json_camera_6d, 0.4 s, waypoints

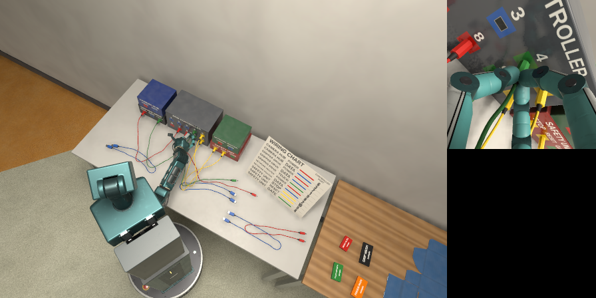R -194 -81 1761, 41 -56 72, 88 4 -47, 1, tips 0 -11 151, 4 3 149, -10 6 151. Base. Camera 2449, 8 -46 -88
{"arm": {"position": [-0.194, -0.081, 1.761], "rotation": [-0.235, -0.829, -0.508, 0.881, 0.040, -0.471], "gripper": 0.001, "thumb": [0.000, -0.011, 0.151], "index": [0.004, 0.003, 0.149], "middle": [-0.010, 0.006, 0.151]}, "base": [0.000, 0.000, 0.000]}

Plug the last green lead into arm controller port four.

{"arm": {"position": [-0.187, -0.090, 1.767], "rotation": [-0.235, -0.828, -0.509, 0.880, 0.041, -0.473], "gripper": 0.000, "thumb": [0.000, -0.008, 0.150], "index": [0.004, 0.003, 0.149], "middle": [-0.005, 0.003, 0.149]}, "base": [0.000, 0.000, -0.001]}
